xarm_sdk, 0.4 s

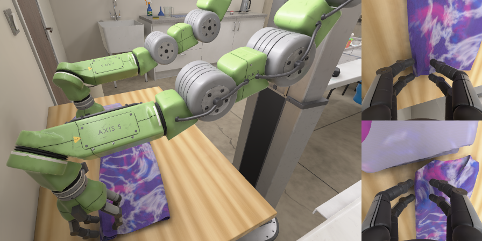R 574 -120 35, -20 0 -98, -98 2 20, 32, tips 19 -24 147, 18 24 147, -18 23 146, -18 -24 147. L 580 225 36, -20 0 -98, -98 2 20, 31, tips 18 24 147, 18 -23 147, -18 -23 146, -18 23 147. Base. Camera 493 528 518, -27 -78 -57, -95 32 1
right.set_servo_cartesian([574.1, -120.0, 35.5, 168.3, -0.1, -91.3])
right.set_gripper_position(215)
right.move_thumb(18.7, -24.1, 146.8)
right.move_index(18.4, 23.8, 147.0)
right.move_middle(-18.4, 23.4, 146.4)
right.move_ring(-18.4, -23.6, 147.0)
left.set_servo_cartesian([580.4, 224.7, 35.9, 168.2, -0.1, -91.1])
left.set_gripper_position(208)
left.move_thumb(18.2, 23.8, 147.0)
left.move_index(18.4, -23.0, 146.6)
left.move_middle(-18.4, -23.1, 146.2)
left.move_ring(-18.4, 23.4, 146.9)
base.move(0.0, 0.0, 0.0)

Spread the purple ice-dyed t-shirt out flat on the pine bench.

right.set_servo_cartesian([569.2, -119.6, 54.6, 168.3, -0.1, -91.3])
right.set_gripper_position(288)
right.move_thumb(18.7, -31.9, 146.9)
right.move_index(18.4, 31.9, 147.0)
right.move_middle(-18.4, 31.5, 146.7)
right.move_ring(-18.4, -31.6, 147.0)
left.set_servo_cartesian([575.7, 225.0, 54.8, 168.2, -0.1, -91.1])
left.set_gripper_position(282)
left.move_thumb(18.2, 31.3, 146.5)
left.move_index(18.4, -31.1, 146.8)
left.move_middle(-18.4, -31.2, 146.7)
left.move_ring(-18.4, 31.3, 146.9)
base.move(0.0, -0.1, 0.0)
